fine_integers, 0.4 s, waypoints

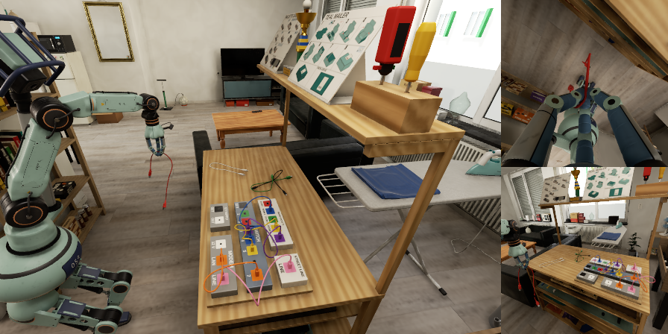R 406 299 1049, 0 0 -100, 8 -100 0, 0, tips 0 -6 148, 5 3 149, -5 4 149. Base. Camera 685 -822 1580, 14 85 -50, 99 -16 0
40617,29927,104932,-31386,-1185,9,0,0,-565,14788,540,337,14934,-513,352,14901,0,0,0

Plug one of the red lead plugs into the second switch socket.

40804,29945,114359,-31386,-1186,15,1118,0,822,14064,-1433,-880,13548,1312,-712,13677,-13,1,0
